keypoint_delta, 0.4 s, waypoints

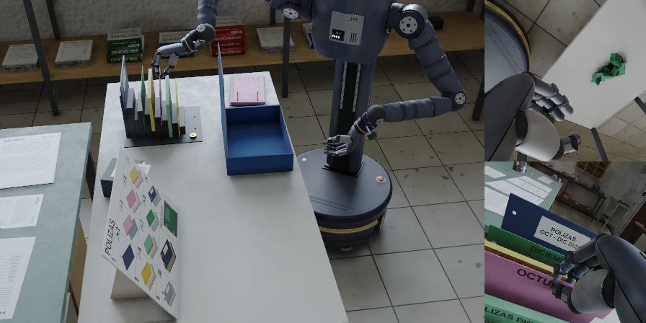R -316 1038 1824, -38 89 -26, -92 -40 -1, 0, tips 17 41 124, 28 52 125, 5 53 125, -12 55 121, -27 61 108. L 301 1309 1736, -97 21 9, -21 -98 2, 24, tips 15 -28 124, 21 -66 125, 4 -66 125, -12 -67 122, -28 -69 109. Base. Camera 2046, -1 62 78, 100 2 0

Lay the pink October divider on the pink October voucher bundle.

R477426502551511502549518496t501528486i492485493m499492496r501496499l500500500 L500500500499495500501504500t500500500i500500500m500500500r500500500l500500500 B500500500
